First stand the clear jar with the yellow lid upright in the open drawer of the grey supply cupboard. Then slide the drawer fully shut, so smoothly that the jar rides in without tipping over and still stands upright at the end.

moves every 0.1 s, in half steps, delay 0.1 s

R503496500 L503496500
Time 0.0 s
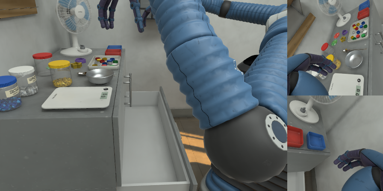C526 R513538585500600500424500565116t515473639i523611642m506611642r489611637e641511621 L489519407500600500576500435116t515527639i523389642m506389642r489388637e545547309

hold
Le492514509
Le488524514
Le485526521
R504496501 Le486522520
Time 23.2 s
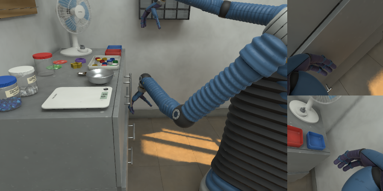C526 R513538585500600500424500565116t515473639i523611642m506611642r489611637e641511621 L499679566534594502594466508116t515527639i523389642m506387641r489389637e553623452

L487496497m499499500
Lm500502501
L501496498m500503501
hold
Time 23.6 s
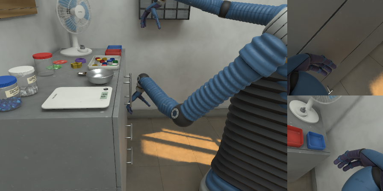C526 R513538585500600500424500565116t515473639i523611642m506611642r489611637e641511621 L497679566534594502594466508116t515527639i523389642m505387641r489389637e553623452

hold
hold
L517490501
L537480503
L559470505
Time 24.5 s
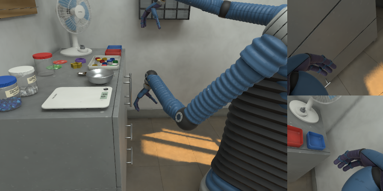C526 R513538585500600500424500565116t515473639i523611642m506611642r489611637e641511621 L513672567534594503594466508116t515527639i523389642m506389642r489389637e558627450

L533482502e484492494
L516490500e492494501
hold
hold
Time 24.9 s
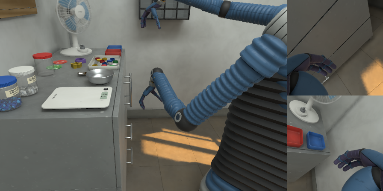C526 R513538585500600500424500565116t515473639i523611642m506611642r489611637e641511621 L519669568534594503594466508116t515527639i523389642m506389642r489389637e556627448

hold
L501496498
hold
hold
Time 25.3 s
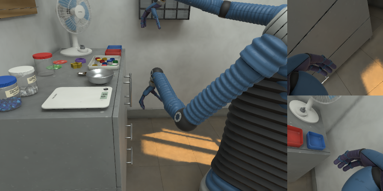C526 R513538585500600500424500565116t515473639i523611642m506611642r489611637e641511621 L520669568534594502594466508116t515527639i523389642m506389642r489389637e556627449

hold
hold
hold
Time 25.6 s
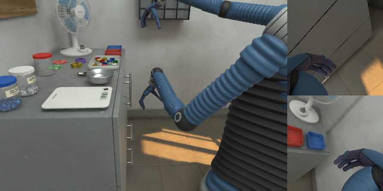C526 R513538585500600500424500565116t515473639i523611642m506611642r489611637e641511621 L520669568534594502594466508116t515527639i523389642m506389642r489389637e556627449

hold
hold
hold
hold
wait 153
done
